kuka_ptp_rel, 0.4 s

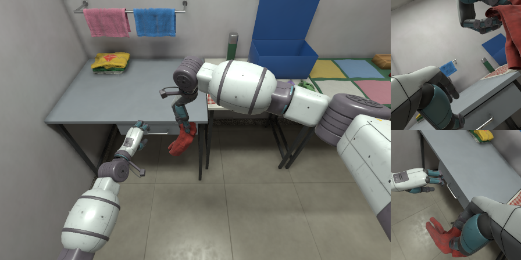R joints 75 24 -79 92 63 -83 40, 633 39 963, -39 -20 -90, 80 40 -44, 4, tips 21 43 154, 30 68 156, 6 66 155. L joints 5 18 -6 97 40 -8 -23, 698 240 839, 73 -13 -67, -66 13 -74, 38, tips 22 -29 153, 30 -88 154, 6 -88 154. Torso joints 565. Base. Head 0 49. Camera 111 0 1543, 66 0 -75, 0 -100 0

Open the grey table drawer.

R: GRIP(0.0)
L: PTP_REL {A1 5.69, A2 0.97, A3 -9.30, A4 -15.39, A5 0.21, A6 20.53, A7 2.08}
L: GRIP(33.0)
L: SET_thumb({thumb_x 0.0, thumb_y -5.9, thumb_z -0.1})
L: SET_index({index_x 0.0, index_y 7.8, index_z -0.4})
L: SET_middle({middle_x -0.8, middle_y 9.0, middle_z 0.1})
